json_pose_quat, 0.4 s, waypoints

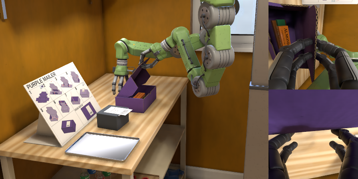R 632 -52 62, 4 16 -99, -3 99 15, 79, tips 18 -48 147, 18 47 147, -18 47 147, -18 -47 147. L 482 -16 238, 79 3 -61, 61 2 79, 0, tips 18 5 146, 18 -7 146, -18 -8 146, -18 5 146. Base. Camera -104 1612 656, 35 -89 -31, -93 -35 -4
{"right": {"position": [0.632, -0.052, 0.062], "rotation": [0.023, -0.012, 0.997, 0.078], "gripper": 0.079, "thumb": [0.018, -0.048, 0.147], "index": [0.018, 0.047, 0.147], "middle": [-0.018, 0.047, 0.147], "ring": [-0.018, -0.047, 0.147]}, "left": {"position": [0.482, -0.016, 0.238], "rotation": [0.305, 0.624, 0.645, 0.317], "gripper": 0.000, "thumb": [0.018, 0.005, 0.146], "index": [0.018, -0.007, 0.146], "middle": [-0.018, -0.008, 0.146], "ring": [-0.018, 0.005, 0.146]}, "base": [0.000, 0.000, 0.000]}

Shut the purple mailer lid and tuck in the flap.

{"right": {"index": [0.018, 0.048, 0.147], "middle": [-0.018, 0.048, 0.147], "ring": [-0.018, -0.048, 0.147]}, "left": {"position": [0.461, -0.015, 0.214], "rotation": [0.447, 0.527, 0.553, 0.466], "thumb": [0.018, -0.019, 0.131], "index": [0.018, 0.027, 0.122], "middle": [-0.018, 0.028, 0.121], "ring": [-0.018, -0.031, 0.120]}}
